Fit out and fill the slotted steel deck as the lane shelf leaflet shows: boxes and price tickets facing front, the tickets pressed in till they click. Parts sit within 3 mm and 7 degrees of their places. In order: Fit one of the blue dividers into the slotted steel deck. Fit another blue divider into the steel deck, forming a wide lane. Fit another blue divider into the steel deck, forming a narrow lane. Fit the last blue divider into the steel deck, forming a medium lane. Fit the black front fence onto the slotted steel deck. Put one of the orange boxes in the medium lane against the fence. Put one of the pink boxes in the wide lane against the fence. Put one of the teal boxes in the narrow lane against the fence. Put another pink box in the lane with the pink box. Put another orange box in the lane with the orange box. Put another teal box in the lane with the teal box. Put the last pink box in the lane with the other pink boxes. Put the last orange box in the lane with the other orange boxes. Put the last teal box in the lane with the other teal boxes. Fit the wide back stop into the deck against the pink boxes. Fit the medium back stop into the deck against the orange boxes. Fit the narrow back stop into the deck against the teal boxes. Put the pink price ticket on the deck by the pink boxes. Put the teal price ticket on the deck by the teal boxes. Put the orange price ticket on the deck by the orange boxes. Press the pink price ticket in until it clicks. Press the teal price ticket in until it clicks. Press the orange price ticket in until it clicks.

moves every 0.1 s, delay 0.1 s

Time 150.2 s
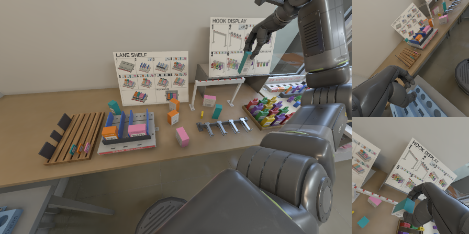C547 R578546381501600501496499600030t514524624i524569625m506569625r490542556l478541551e610554313 L378578228500600500483500401016t514469624i524438625m506438625r490460566l478461560e400548137 E464545

R444498477499460501500
R443499477499460501500
R444500477500460501500
R444500477500460501500e492486508 Le501500500
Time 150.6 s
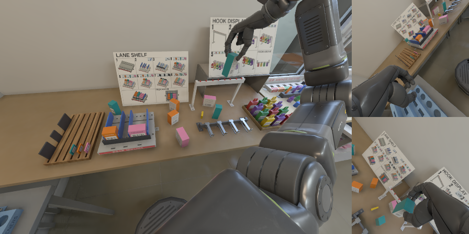C547 R557545371501600500445500584030t514524624i524569625m506569625r490542556l478541551e609552314 L378578228500600500483500401016t514469624i524438625m506438625r490460566l478461560e400548137 E464545

R444500477499460500500e490483509
R444499477499461500500e486479512
R444501477499461501500e482479515
R443500477499460501500e478478517
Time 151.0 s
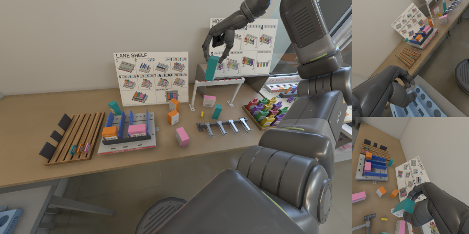C547 R533545361501600501408501538030t514524624i524569625m506569625r490542556l478541551e603543320 L378578228500600500483500401016t514469624i524438625m506438625r490460566l478461560e400549137 E464545

R443500477499460501500e473476519
R443502477499460501500e467475521
R444503477499460501500
R445504477499461501500t501513497i499493498m500494499r500501500
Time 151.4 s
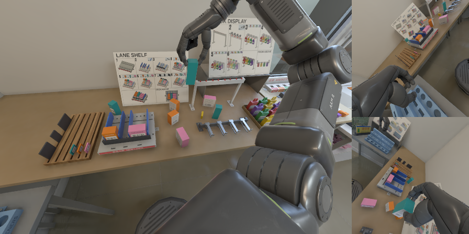C547 R514545353501600501400501491030t514524624i524569625m506569625r490542556l478541551e595536325 L378578228500600500483500401016t514469624i524438625m506438625r490460566l478461560e400549137 E464545

R444505476499461500500
R445506477499461500500e444483521
R445507477499461500500e439485518
R446509477500461501500e434490516
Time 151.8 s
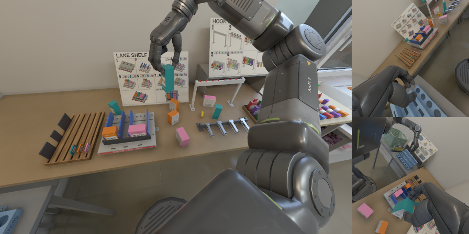C547 R492547343501600501419501441030t514524624i523569625m506569625r490543556l478541551e575528334 L378578228500600500483500401016t514469624i524438625m506438625r490460566l478461560e401549137 E464545

R447512477500461501500e430494512
R447516477500461500500
R447520477500462500500
R448527477500462500500e422511497
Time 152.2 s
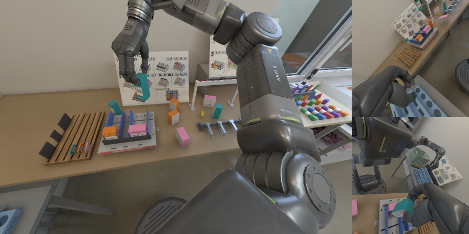C547 R469552333500600500467501406030t514524624i523569625m506569625r490543556l478541551e540526339 L378578228500600500483500401016t514469624i524438625m506438625r490460566l478461560e401549137 E464545

R452535479500464500500e428514491
R461545482500471500500e441519491
R474548488500480501500e461523495
R487540494500489501500e481518498
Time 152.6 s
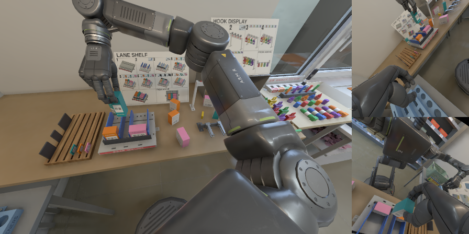C547 R452565325500600500508500400030t514524624i523569625m506569625r490543556l478541551e520531337 L379579228501600500483500401016t514469624i524438625m506438625r490460566l478461560e401549137 E464545

R497526499 Le500498501
R501513500
hold
hold
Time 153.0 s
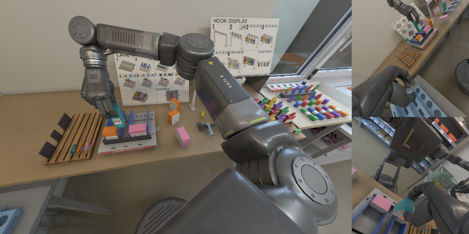C547 R448577324500600500518500402030t514524624i523569625m506569625r490543556l478541551e515536337 L379578229501600500483500401016t514469624i524438625m506438625r490460566l478461560e401548137 E464545

hold
hold
hold
hold
R503499501
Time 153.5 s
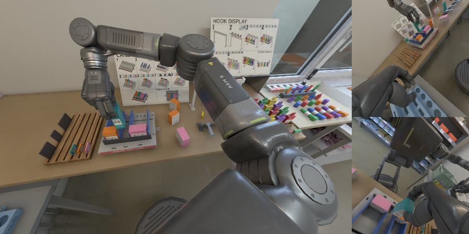C547 R448578324500600500517500402030t514524624i523569625m506569625r490543556l478541551e515536337 L379578229501600500483500401016t514469624i524438625m506438625r490460566l478461560e401548137 E464545

R504499501
hold
hold
hold
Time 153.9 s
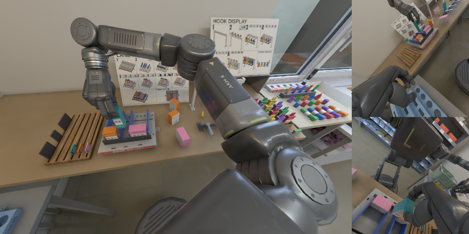C547 R449578324500600500517500402030t514524624i523569625m506569625r490543556l478541551e516536337 L379578229501600500483500401016t514469624i524438625m506438625r490460566l478461560e401548137 E464545

R501507501499500501500
R500515501498500501500
R501522501
R501523501
R501520500
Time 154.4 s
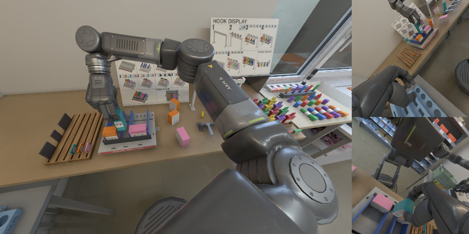C547 R449583324499600498517499402030t514524624i523569625m506569625r490543556l478541551e516539338 L379578229501600500483500401016t514469624i524438625m506438625r490460566l478461560e401548137 E464545

R501514500
R501507500
hold
hold
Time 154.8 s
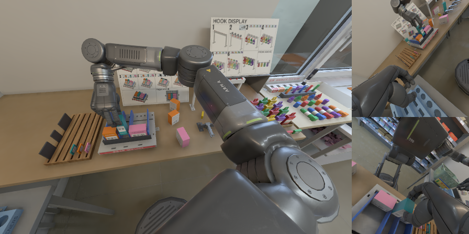C547 R449589324499600498518499402030t514524624i523569625m506569625r490543556l478541551e516543339 L379578229501600500483500401016t514469624i524438625m506438625r490460566l478461560e401548137 E464545

hold
R502505500500501501500
R502511499500501502500
R502517498e504505502
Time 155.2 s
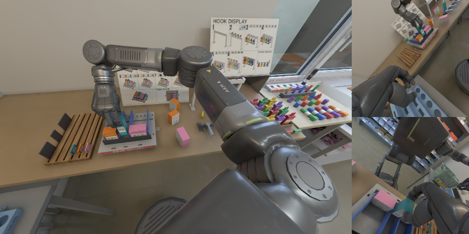C547 R449591324498600498517499401030t514524624i523569625m506569625r490543556l478541551e517544339 L379578229501600500483500401016t514469624i524438625m506438625r490460566l478461560e401548137 E464545

R502518497
R502516498
R501512499t501510498i499495499m500495498
R501506500t500503500i500498500m500498500
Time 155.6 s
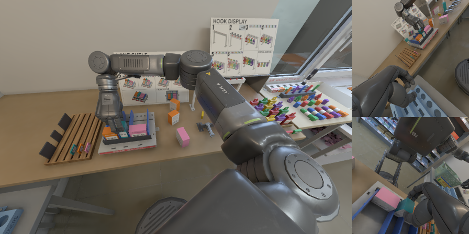C547 R449598323497600498517499401030t514524624i523569625m507569625r490543556l478541551e518547340 L379579229501600500483500401016t514469624i524438625m506438625r490460566l478461560e401548137 E464545

Rt500499500i500501500m500501500
Rt500499500i500501500m500502500
Rt500499500i500502500m500502500
Rt500498500i500503500m500502500
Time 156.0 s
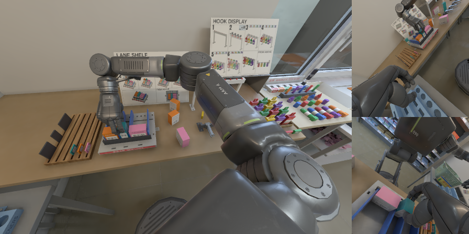C547 R449599323497600498517499401034t514522624i523570625m507571625r490543556l478541551e518547340 L379579229501600500483500401016t514469624i524438625m506438625r490460566l478461560e401548137 E464545

Rt500496500i500504500m500504500
Ri500503500m500504500r500499501l500500501
Ri500502500r500498503l500499503
Rt501499500i500501500r500497504l501497504
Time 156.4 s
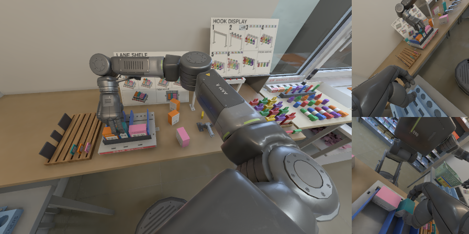C547 R449599323497600498517499401042t514518624i524574625m507576626r490542557l478541552e518547340 L379579229501600500483500401016t514469624i524438625m506438625r490460566l478461560e401548137 E464545

R501498500i500501500r500499506l501498505
R501491500r500499505l500499503
R503483500t500497500i500503500m500502500r500499503l500500502
R514478501500499500500t500492500i500508500m500508500r500500502l500500502
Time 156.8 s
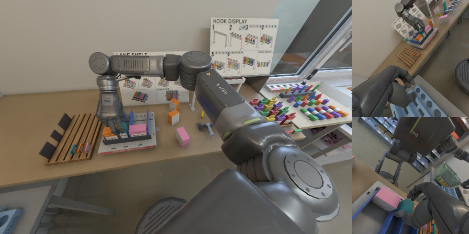C547 R449597323497600498517499401043t515518624i524575625m507576626r490540563l478539556e518547340 L379579229501600500483500401016t514469624i524438625m506438625r490460566l478461560e401548137 E464545

R528480501500498500500t500487500i500513500m500513500r500500502
R547492502500496500500t500483500i500516500m500516500e541493510
R561506503500493499500t500484500i500515500m500515500r500500502l501500502e552498510
R569515503500492499500e559504509 Le500500500
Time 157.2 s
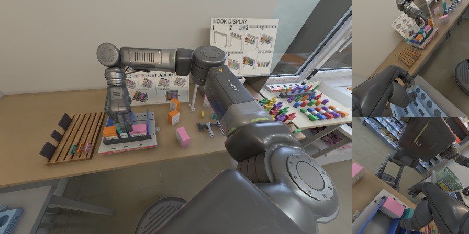C547 R462592324497600499521499402073t515503625i524591625m507591626r490540565l478539558e527544343 L379579229501600500483500401016t514469624i524438625m506438625r490460566l478461560e401548137 E464545

R570518503500492499500e560508505
R571519503500493499500e561511501
R570517503501493499500e559510496
R567517502501493498500e556509492
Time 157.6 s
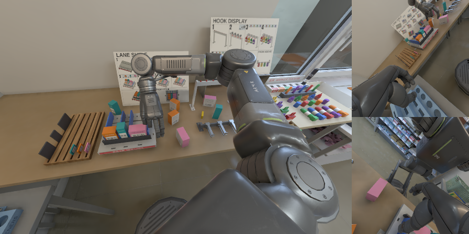C547 R489598325498600499530500405088t515495624i524598625m507598626r490540566l479539560e551546344 L378578228501600500483500401016t514469624i524438625m506438625r490460566l478461560e401548137 E464545

R562515502500493498500e551508489
R547512502500495499500
R531508502500496499500
R514504502
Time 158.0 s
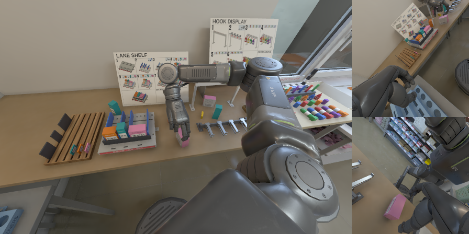C547 R511605325499600500538501408088t515495624i524598625m507598626r490540566l479539560e573550340 L378578229501600500483500401016t514469624i524438625m506438625r490460566l478461560e401548137 E464545

hold
R500500501
hold
hold
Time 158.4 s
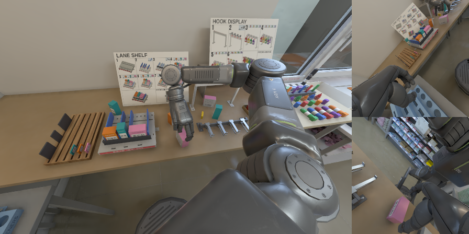C547 R512605326500600500539500408088t515495624i524598625m507598626r490540566l479539560e574550340 L378579229501600500483500401016t514469624i524438625m506438625r490460566l478461560e401548137 E464545

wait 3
R499500501
hold
hold
R501500500
hold
R501503500
R501508500
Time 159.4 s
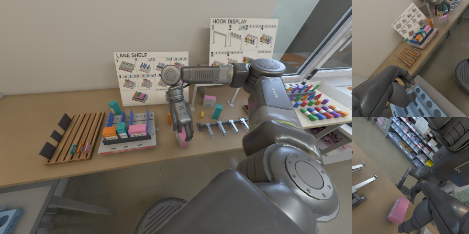C547 R512605326500600500539500408088t515495624i524598625m507598626r490540566l479539560e574550340 L378579229501600500483500401016t514469624i524438625m506438625r490460566l478461560e401548137 E464545

R501515500
R501520500
R501520500
R501516500
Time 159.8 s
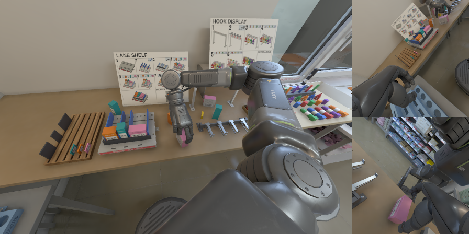C547 R513610325500600500539500408088t515495624i524598625m507598626r490540566l479539560e574552340 L378579229501600500483500401016t514469624i524438625m506438625r490460566l478461560e401548137 E464545

R500510501t500505500i500494500m500495500
Rt500511500i500489500m500490500
Rt500512500i500488500m500489500
Rt500511500i500495500m500490500
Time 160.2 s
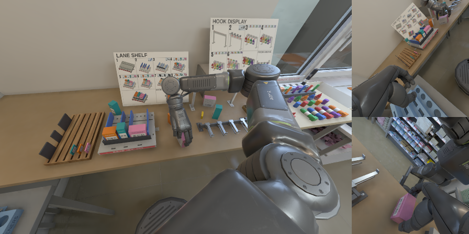C547 R512615325500600500539500408077t515500625i524592625m507593626r490540566l479539560e573554340 L378579229501600500483500401016t514469624i524438625m506438625r490460566l478461560e401548137 E464545

R501499500t500498500i501500500m500495500
Rt500503500i500498500m500499499r500500499
Rt500510500i500495500m500497499r500500497l500501498
Rt501517500i499492500m499495499l500500497
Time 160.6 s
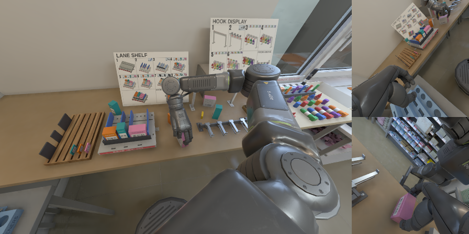C547 R513615325500600500539500408069t515503624i524588625m507587626r490540566l479539560e574554340 L378579229501600500483500401016t514469624i524438625m506438625r490460566l478461560e401548137 E464545

Rr500500497
Rt501515499i499491500m500492499r500500497l501500497
R500497501r500500497
R500494501r500500497l501501498
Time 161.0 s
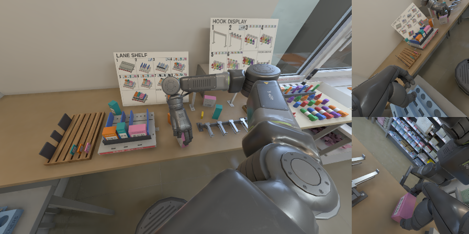C547 R513615325500600500539500408066t515506625i524587625m506587625r490540563l479539556e574554340 L378579229501600500483500401016t514469624i524438625m506438625r490460566l478461560e401548137 E464545

R500486501r500500497l500500498
R499477500499501500500e499490500
R494464501499506500500r500501497l500500498e500483499
R486451503500514500500
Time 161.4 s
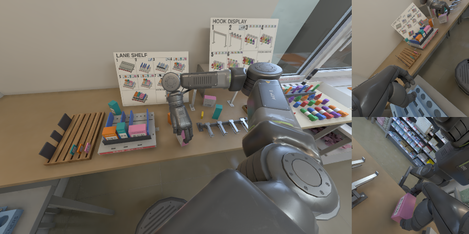C547 R512610325500600500539500408066t515506624i524587625m507587625r491540559l479540554e574552340 L378578228501600500483500401016t514469624i524438625m506438625r490460566l478461560e401548137 E464545

R476446506500524500500
R469455507500532499500r499501499l500501499
R464464508500537500500
R462473509500538500500e495487499
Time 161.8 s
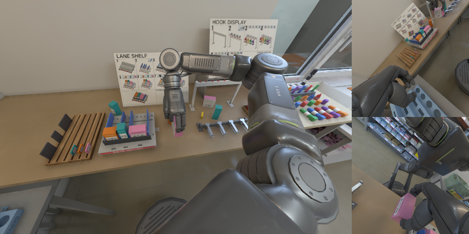C547 R504592327500600500511500401066t515506624i524587625m507587625r490541557l479540552e572546340 L378579229501600500483500401016t514469624i524438625m506438625r490460566l478461560e401548137 E464545

R463481509499538501500t500515500r500501499l500501499e497488499
R463486509500539501500
R463488508500539501500
R462492508500539500500
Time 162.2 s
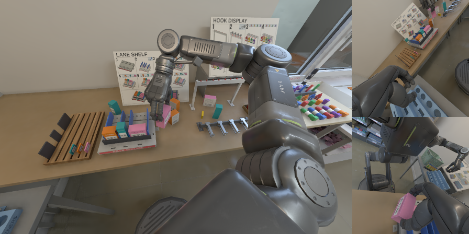C547 R488582330500600500454500411066t514506624i524586625m507587625r490542556l478541551e570540340 L378578228501600500483500401016t514469624i524438625m506438625r490460566l478461560e401548137 E464545

R462494509500538501500e496489499
R462496509501539501500
R464497509501538501500
R466499507501536501500
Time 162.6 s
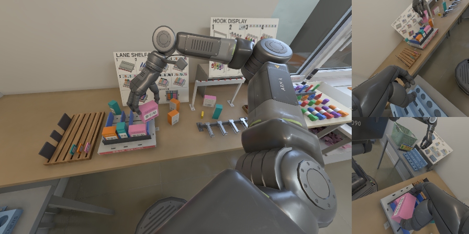C547 R474580333500600500419500441066t514506624i524586625m507587625r490542556l478542551e568537340 L378578228501600500483500401016t514469624i524438625m506438625r490460566l478461560e401548137 E464545

R472499507501530501500e488483498
R480500504500521501500e491486498
R489500503500512501500e493492499
Re497495499
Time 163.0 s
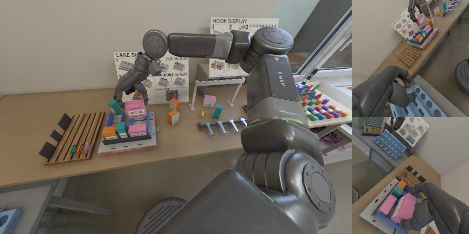C547 R463579336500600500402500478066t514506624i524586625m507587625r490542556l478542551e563531339 L378578228501600500483500401016t514469624i524438625m506438625r490460566l478461560e401548137 E464545

hold
hold
hold
R500505501499500499500
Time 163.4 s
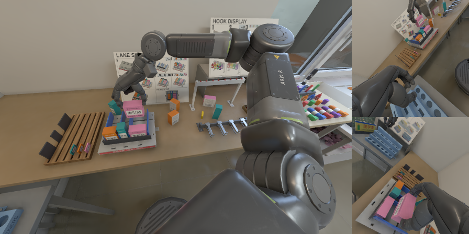C547 R462580336500600500402500483066t514506624i524586625m507587625r490542556l478542551e563530339 L378578228501600500483500401016t514469624i524438625m506438625r490460566l478461560e401548137 E464545

R500512502498500499500
R500522502498500499500
R501527502
R501527501
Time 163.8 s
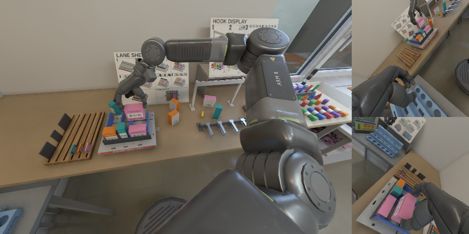C547 R461587336501600498402500483066t514506624i524586625m507587625r490542556l478542551e562533340 L378579228501600500483500401016t514469624i524438625m506438625r490460566l478461560e401548137 E464545

R501523500
R501518500
R501512500
R501506500
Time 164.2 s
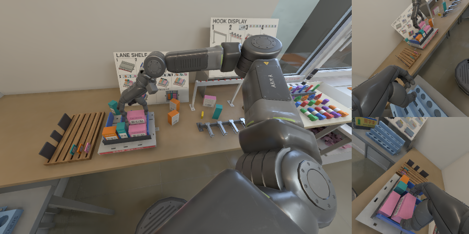C547 R461594336501600498402500483066t514506624i524586625m507587625r490542556l478542551e561536341 L378578228501600500483500401016t514469624i524438625m506438625r490460566l478461560e401548137 E464545

Rt502515500i500492500m499493500r500501500
hold
hold
R500505501
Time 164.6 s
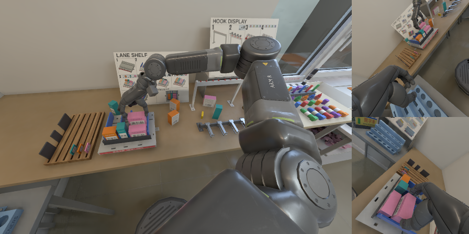C547 R462596336501600498402500483066t515506625i524586625m506587626r490543556l478542551e561537341 L378578228501600500483500401016t514469624i524438625m506438625r490460566l478461560e401548137 E464545

R500511500
R501518499e496502501
R501519498e497502501
R501517498e499503501
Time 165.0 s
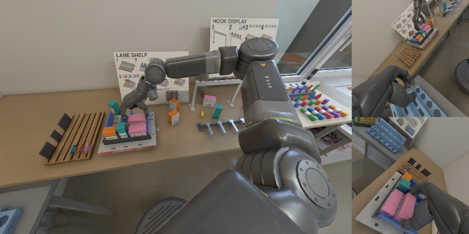C547 R461601336501600498402500483066t515506625i524586625m506587626r490543556l478542551e561538342 L378578228501600500483500401016t514469624i524438625m506438625r490460566l478461560e401548137 E464545

R501512499t500512500i499494500m500495499e498507502
R501506500t500504500i500498500m500498500e499504501 Le500500500
Rt500499500i500501500m500501500
Rt500499500i500501500m500501500
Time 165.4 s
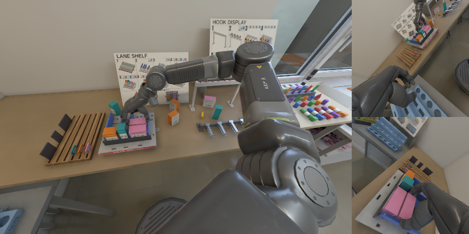C547 R461605335501600498401500483067t515505625i524587625m506587626r490543556l478542551e560539342 L378579229501600500483500401016t514469624i524438625m506438625r490460566l478461560e401547137 E464545

Rt500498500i500502500m500502500
Rt500498500i500502500m500503500
Rt500496500i500506500m500506500r500499501l500499501
Rt500496500i500505500r500500503l501497503
Rt500498500r500499504l501498505
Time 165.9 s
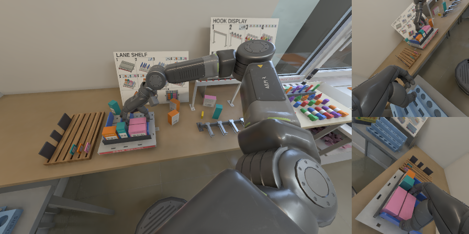C547 R461605335501600498402500483074t515502625i524590625m506591626r490543556l478541551e560539342 L378578228501600500483500401016t514469624i524438625m506438625r490460566l478461560e401548137 E464545

Rr500497505
R501498500r500498506
R501492500l500500502
R501483501500502500500t500502500i500497500m500498500r500500504l500500504
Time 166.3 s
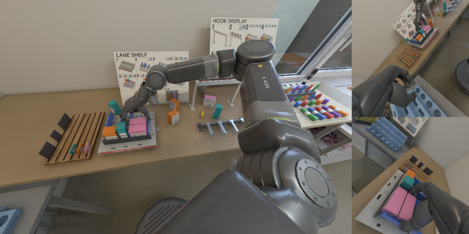C547 R462604335501600498402500483080t515499625i524594625m506594626r490540563l479539556e561539342 L378578228501600500483500401016t514469624i524438625m506438625r490460566l478461560e401548137 E464545

R505477503500508500500t500504500i500495500m500496500
R509476505500516500500t500504500i500495500
R516483508500526500500t500504500m500495500e519480490
R520490510500534500500t500502500m500499499e519478488
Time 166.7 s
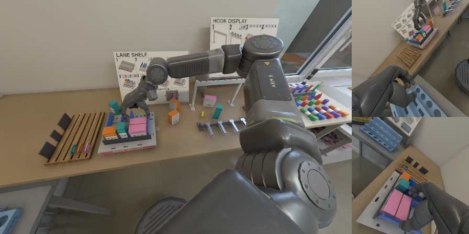C547 R463597336501600498400500493073t515503625i524589625m506591626r490540566l479539560e564535341 L378578228501600500483500401016t514469624i524438625m506438625r490460566l478461560e401548137 E464545

R522496511500538500500t500507500i499496500m500497499r500500498l500500499
R522498511500539500500t500500499i500499500m500499500r499500500l501500500
R521499512500540500500t500505500i500497500m500496500r500500499l500500499
R521500512500540500500t500498500i500502500m500500501r500500501l500500501
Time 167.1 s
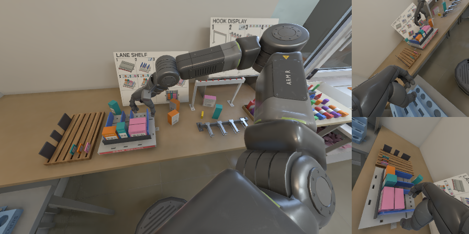C547 R472595340499600498411500546065t515507624i524586625m506588625r490540565l479539559e571528336 L378578228501600500483500401016t514469624i524438625m506438625r490460566l478461560e401548137 E464545

R521502512500540500500m500501500e497492498
R522502512500540499500i500502500
R521503511500540499500
R521503511500540499500
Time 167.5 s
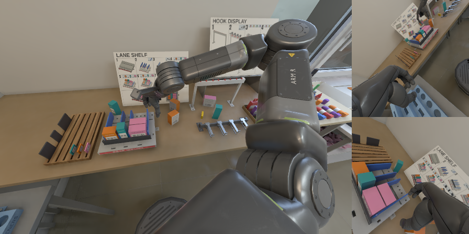C547 R480595345498600499448500586067t515506624i524588625m506588625r490540566l478539560e570526336 L378578228501600500483500401016t514469624i524438625m506438625r490460566l478461560e401548137 E464545

R521503511500540499500
R522504512500540499500e481492502
R522505512499539498500e480492502
R522505512499540498500e480496503
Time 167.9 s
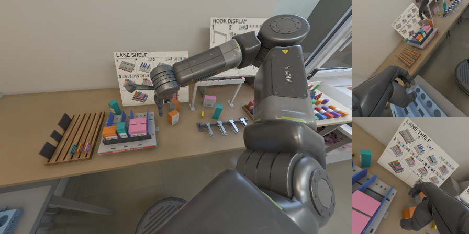C547 R489596349498600500500500600067t515506624i524588625m506588625r490540566l478539560e563523337 L378578228501600500483500401016t514469624i524438625m506438625r490460566l478461560e401548137 E464545

R522506511499540499500e481499503
R521507511499539499500
R521508511499538499500
R518509510499534499500
